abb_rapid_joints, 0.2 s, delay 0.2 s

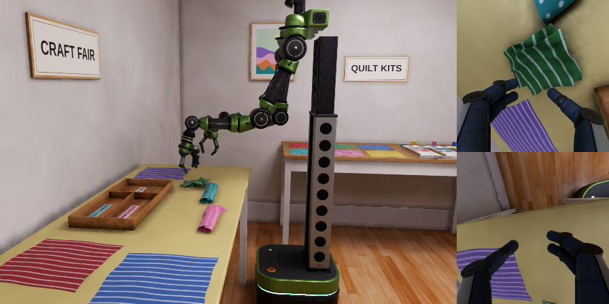R joints -13 0 95 -20 -49 -152, 555 -142 897, 16 0 -99, -98 13 -16, 45, tips 0 -32 145, 12 30 146, -12 31 146. L joints 8 19 73 -13 -74 -129, 594 279 889, -10 -31 -94, 55 77 -31, 46, tips 0 32 146, 12 -31 147, -12 -31 146. Torso joints 749. Base. Camera 250 2167 1326, 8 -98 -18, -100 -8 1
T_ROB_R: MoveAbsJ [-13.4,-0.5,95.4,-19.6,-49.2,-152.2], vmax, fine, tool0;
T_ROB_R: g_MoveTo 45.4;
T_ROB_R: Set_thumb [0.0,-32.0,145.3];
T_ROB_R: Set_index [11.5,30.3,146.4];
T_ROB_R: Set_middle [-11.5,30.6,146.4];
T_ROB_L: MoveAbsJ [8.3,18.9,73.1,-13.0,-73.7,-129.5], vmax, fine, tool0;
T_ROB_L: g_MoveTo 45.7;
T_ROB_L: Set_thumb [0.0,32.0,145.6];
T_ROB_L: Set_index [11.5,-30.8,146.7];
T_ROB_L: Set_middle [-11.5,-30.9,146.3];
Set_torso [749.1];
Set_base [0.0,0.0,0.0];

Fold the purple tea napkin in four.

T_ROB_R: MoveAbsJ [-15.5,5.7,88.4,-18.2,-51.1,-153.2], vmax, fine, tool0;
T_ROB_R: g_MoveTo 45.6;
T_ROB_R: Set_thumb [0.0,-32.3,145.2];
T_ROB_R: Set_index [11.5,30.3,146.5];
T_ROB_R: Set_middle [-11.5,30.7,146.2];
T_ROB_L: MoveAbsJ [2.0,17.7,74.3,-12.9,-65.5,-140.9], vmax, fine, tool0;
T_ROB_L: g_MoveTo 46.1;
T_ROB_L: Set_thumb [0.0,32.1,145.8];
T_ROB_L: Set_index [11.5,-31.0,146.8];
T_ROB_L: Set_middle [-11.5,-30.3,146.2];
Set_base [0.0,-0.1,0.0];
